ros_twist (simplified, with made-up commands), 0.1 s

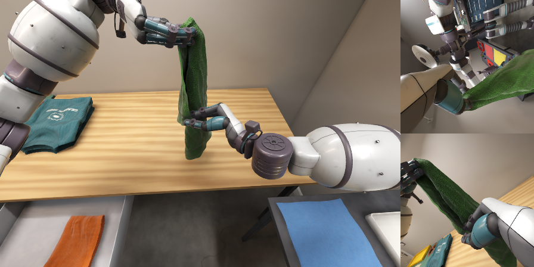R 531 30 1139, 19 95 -25, 98 -19 1, 0, tips 22 46 154, 31 64 155, 7 60 153. L 586 30 1358, 4 -97 -22, 100 4 0, 0, tips 22 -48 154, 31 -63 155, 11 -63 156. Base. Head 0 49. Camera 160 0 1497, 66 0 -75, 0 -100 0

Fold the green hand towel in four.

right_twist: {linear: {x: -0.001, y: -0.020, z: 0.010}, angular: {x: 0.00, y: 0.00, z: 0.09}}
right_gripper: {position: 0.000}
right_thumb: {thumb_x: 0.000, thumb_y: 0.000, thumb_z: 0.000}
right_index: {index_x: 0.000, index_y: 0.000, index_z: 0.000}
right_middle: {middle_x: 0.000, middle_y: 0.000, middle_z: 0.000}
left_twist: {linear: {x: -0.005, y: 0.000, z: -0.003}, angular: {x: 0.09, y: 0.09, z: 0.27}}
left_gripper: {position: 0.000}
left_thumb: {thumb_x: 0.000, thumb_y: 0.000, thumb_z: 0.000}
left_index: {index_x: 0.000, index_y: 0.000, index_z: 0.000}
left_middle: {middle_x: 0.000, middle_y: 0.000, middle_z: 0.000}
cmd_vel: {linear: {x: 0.000, y: 0.000}, angular: {z: 0.00}}
head: {pan: 0.00, tilt: 0.00}
